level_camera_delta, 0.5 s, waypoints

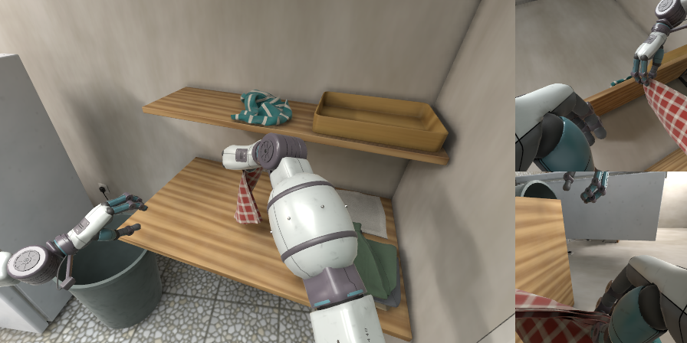R -33 414 645, 11 58 81, -99 -2 15, 1, tips 23 49 152, 30 70 154, 6 71 154. L -362 556 540, 57 49 66, -30 87 -39, 49, tips 21 -23 153, 30 -93 154, 6 -93 154. Base. Camera 1504, 1 57 82, 100 -2 0

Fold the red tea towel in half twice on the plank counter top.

R500502500500497498499t500509497i500493497m500497499 L495501501501502502500i500500500m500500500 B500500500
